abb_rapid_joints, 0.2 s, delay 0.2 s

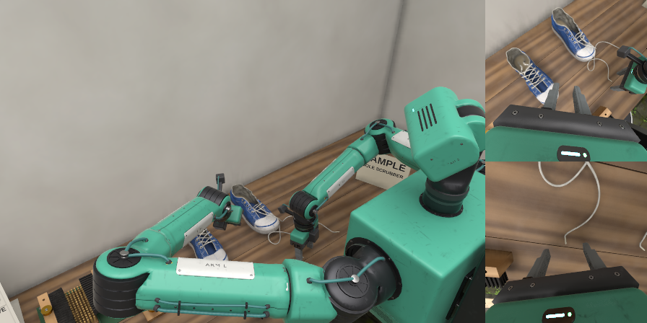R joints 78 20 -107 110 -104 76 74, 424 -15 34, -7 -3 -100, 33 -94 0, 67. L joints 111 58 -122 122 -96 40 15, 550 198 209, 34 -42 -84, -78 -63 0, 29. Torso joints 640. Base. Camera -200 650 1073, 67 -46 -59, -58 -81 -3
T_ROB_R: MoveAbsJ [78.4,19.6,-107.0,110.1,-104.0,75.9,74.3], vmax, fine, tool0;
T_ROB_R: g_MoveTo 66.8;
T_ROB_L: MoveAbsJ [110.8,58.0,-122.3,122.0,-96.5,40.2,14.5], vmax, fine, tool0;
T_ROB_L: g_MoveTo 28.7;
Set_torso [639.6];
Set_base [0.0,0.0,0.0];

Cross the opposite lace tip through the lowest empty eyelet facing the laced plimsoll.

T_ROB_R: MoveAbsJ [77.8,19.4,-107.4,109.2,-104.5,75.4,73.9], vmax, fine, tool0;
T_ROB_R: g_MoveTo 30.8;
